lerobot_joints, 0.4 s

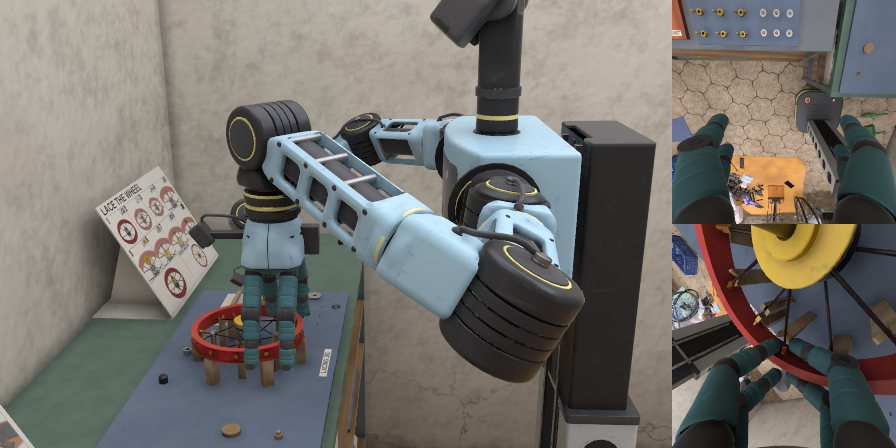R joints 87 51 -113 86 -59 80 -109, 401 -236 87, -47 29 -83, 56 -63 -54, 8, tips 18 -11 131, 19 13 131, -19 10 130, -19 -10 130. L joints 98 88 -71 127 -72 111 -47, 331 340 334, 0 0 -100, 0 -100 0, 112, tips 19 66 131, 19 -66 131, -19 -66 131, -19 66 131. Torso joints 755. Base. Camera 202 1058 683, 8 -95 -30, -100 -8 -2
{"right_j1.pos": 87.3, "right_j2.pos": 51.4, "right_j3.pos": -113.4, "right_j4.pos": 86.0, "right_j5.pos": -59.0, "right_j6.pos": 80.4, "right_j7.pos": -109.0, "right_grip.pos": 7, "right_thumb_x.pos": 18.4, "right_thumb_y.pos": -11.3, "right_thumb_z.pos": 130.8, "right_index_x.pos": 18.6, "right_index_y.pos": 12.8, "right_index_z.pos": 130.9, "right_middle_x.pos": -18.6, "right_middle_y.pos": 9.6, "right_middle_z.pos": 130.3, "right_ring_x.pos": -18.6, "right_ring_y.pos": -10.2, "right_ring_z.pos": 130.5, "left_j1.pos": 98.2, "left_j2.pos": 88.2, "left_j3.pos": -70.9, "left_j4.pos": 127.4, "left_j5.pos": -72.5, "left_j6.pos": 111.2, "left_j7.pos": -47.5, "left_grip.pos": 100, "left_thumb_x.pos": 18.6, "left_thumb_y.pos": 66.1, "left_thumb_z.pos": 131.0, "left_index_x.pos": 18.6, "left_index_y.pos": -66.1, "left_index_z.pos": 131.0, "left_middle_x.pos": -18.6, "left_middle_y.pos": -66.1, "left_middle_z.pos": 131.0, "left_ring_x.pos": -18.6, "left_ring_y.pos": 66.1, "left_ring_z.pos": 131.0, "t1.pos": 755.0, "forward.pos": 0.0, "left.pos": 0.0, "turn_left.pos": 0.0}

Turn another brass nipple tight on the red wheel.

{"right_j1.pos": 91.2, "right_j2.pos": 52.2, "right_j3.pos": -115.2, "right_j4.pos": 92.5, "right_j5.pos": -65.1, "right_j6.pos": 77.9, "right_j7.pos": -98.3, "right_grip.pos": 8, "right_thumb_x.pos": 18.4, "right_thumb_y.pos": -13.5, "right_thumb_z.pos": 130.7, "right_index_x.pos": 18.6, "right_index_y.pos": 12.9, "right_index_z.pos": 130.8, "right_middle_x.pos": -18.6, "right_middle_y.pos": 12.1, "right_middle_z.pos": 130.4, "right_ring_x.pos": -18.6, "right_ring_y.pos": -12.3, "right_ring_z.pos": 130.5, "left_j1.pos": 98.2, "left_j2.pos": 88.3, "left_j3.pos": -70.9, "left_j4.pos": 127.4, "left_j5.pos": -72.5, "left_j6.pos": 111.2, "left_j7.pos": -47.5, "left_grip.pos": 100, "left_thumb_x.pos": 18.6, "left_thumb_y.pos": 66.1, "left_thumb_z.pos": 131.0, "left_index_x.pos": 18.6, "left_index_y.pos": -66.1, "left_index_z.pos": 131.0, "left_middle_x.pos": -18.6, "left_middle_y.pos": -66.1, "left_middle_z.pos": 131.0, "left_ring_x.pos": -18.6, "left_ring_y.pos": 66.1, "left_ring_z.pos": 131.0, "t1.pos": 755.0, "forward.pos": 0.0, "left.pos": 0.0, "turn_left.pos": 0.0}
